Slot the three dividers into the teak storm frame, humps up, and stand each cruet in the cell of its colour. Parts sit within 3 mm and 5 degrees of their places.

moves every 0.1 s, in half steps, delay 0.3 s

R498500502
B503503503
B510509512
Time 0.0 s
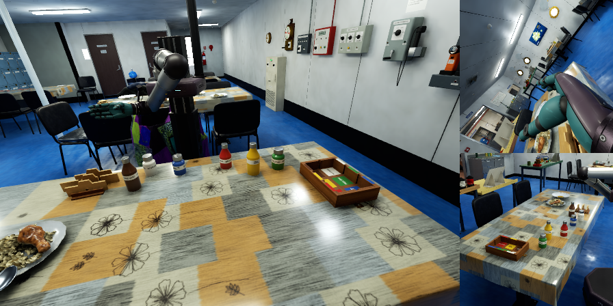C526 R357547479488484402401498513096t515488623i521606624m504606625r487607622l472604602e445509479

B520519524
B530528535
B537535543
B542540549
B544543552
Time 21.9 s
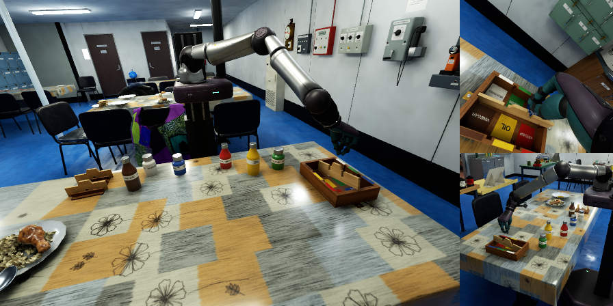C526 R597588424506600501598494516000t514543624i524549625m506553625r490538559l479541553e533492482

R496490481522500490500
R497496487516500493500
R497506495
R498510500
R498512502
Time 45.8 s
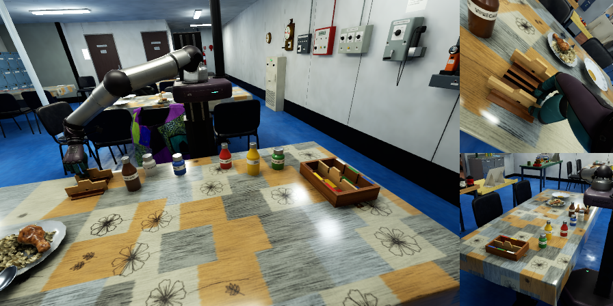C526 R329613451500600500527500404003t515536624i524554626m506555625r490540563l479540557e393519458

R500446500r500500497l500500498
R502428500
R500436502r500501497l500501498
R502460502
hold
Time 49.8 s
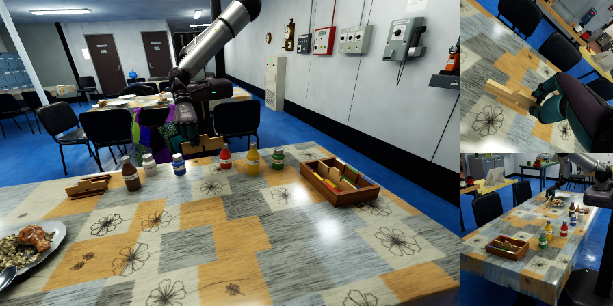C526 R471569418502600500521500402003t515536624i523553625m507555625r490543556l478541551e521462480

R650512489e518488569
R650514489500502498500e513490556
R650516489
R649516491500504498500
R651518493
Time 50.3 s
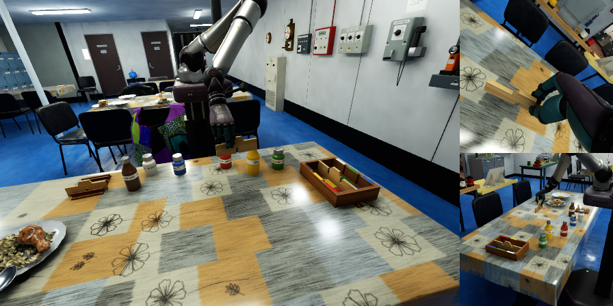C526 R501571415502600500519499402003t515536624i523553625m507555625r490543556l478541551e526459496

R650518495
R650520495498502500500t504517494
R648522497
R648524497
R648528499498502498500
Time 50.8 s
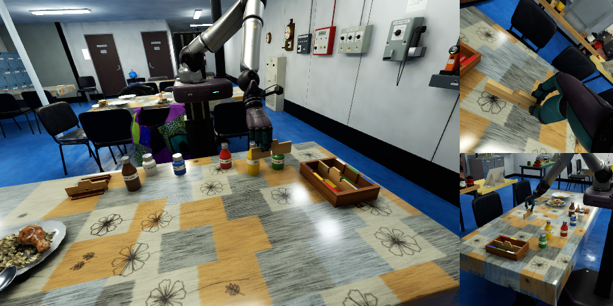C526 R534576413503600500518500402003t515536624i523553625m507555625r490543556l478541551e524456496

R647530501e502540441
R645534502500502498500e510556445
R643540502500502498500e517572450
R638546503500502498500e527590461
R630552505e530602465
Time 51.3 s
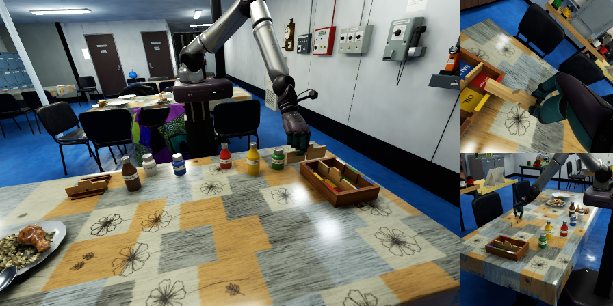C526 R561581413503600499517499401003t515536624i523553626m507555625r490543556l478541551e524461485

R612556503
R581556503
R551548503
R524532503
hold
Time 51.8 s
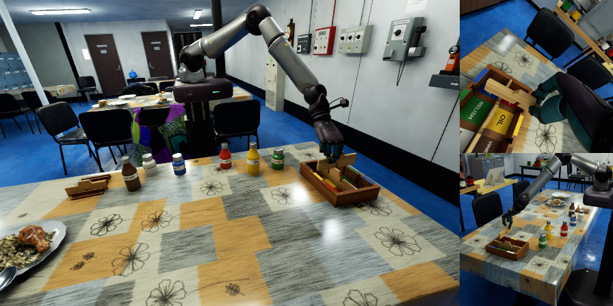C526 R589593413503600500516499401003t515536624i523553626m507555625r490543556l478541551e529480478

hold
hold
hold
hold
hold
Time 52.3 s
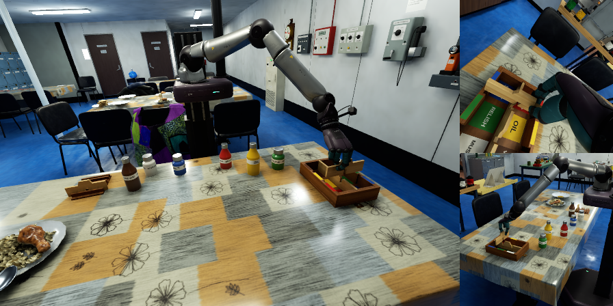C526 R592597413503600500516499401003t515536624i523553626m507555625r490543556l478541551e530485478

R496498501
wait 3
R498500502499502504500
R498502502498502508500
R500506502496502509500
R500508502496502509500
R500510502
R500510502
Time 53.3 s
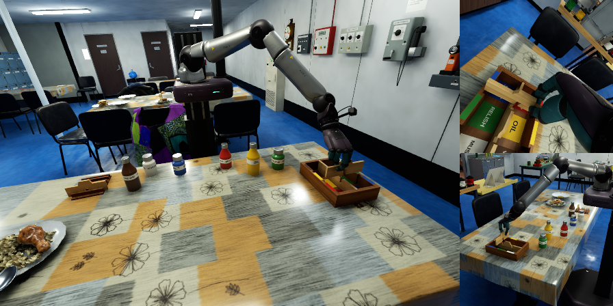C526 R592598413500600499515499401003t515536624i523553626m507555625r490543556l478541551e530487478

R498512502500500502500
R500512502
R498512502500500498500
R496512501501500496500
R494512501501500494500
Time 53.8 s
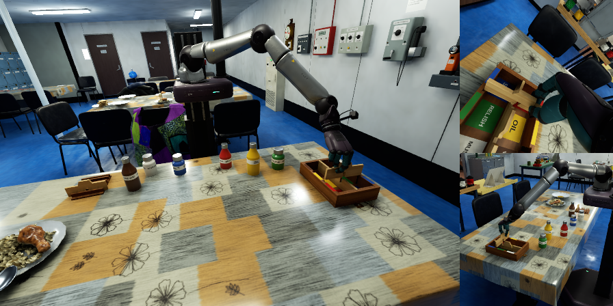C526 R592600413497600498514498401003t515536624i523553626m507555625r490543556l478541551e531490479

R492510500502500492500
R494506501
R496502501
hold
R498498502500500498500
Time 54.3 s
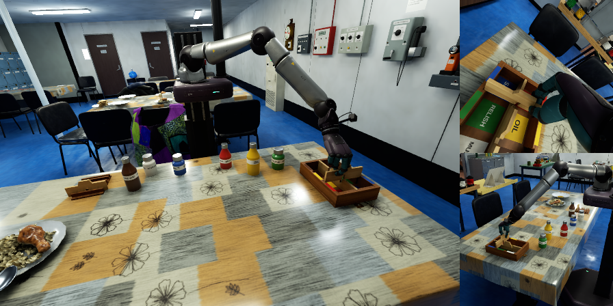C526 R592603413500600499514499401003t515536624i523553626m507555625r490543556l478541551e531491478

hold
hold
R498510502
R498522502
R498534502
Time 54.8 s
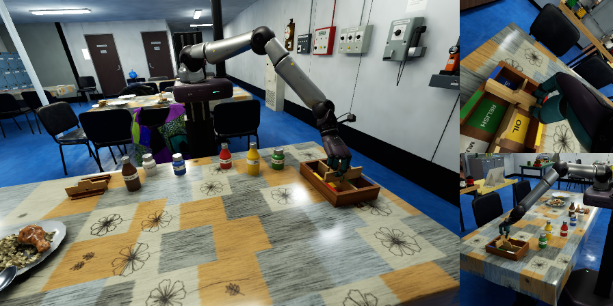C526 R592603413502600499514499401003t515536624i523553626m507555625r490543556l478541551e531491478

R498538502
R498538502
R498532502
R498522502
R498510502
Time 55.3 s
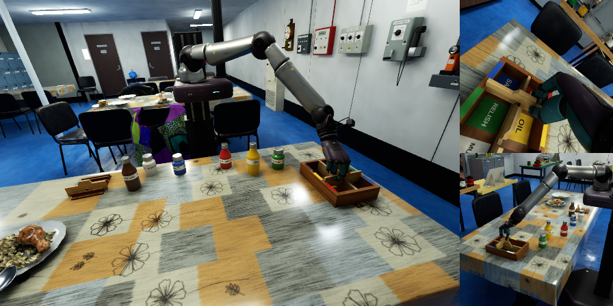C526 R592609413502600499514499401003t515536624i523553625m507555625r490543556l478541551e532497478

hold
hold
hold
Rt501509497i499495498m499496498
R498496502t500499500i500499500m500499500
R498494502t500498500i500502500m500502500
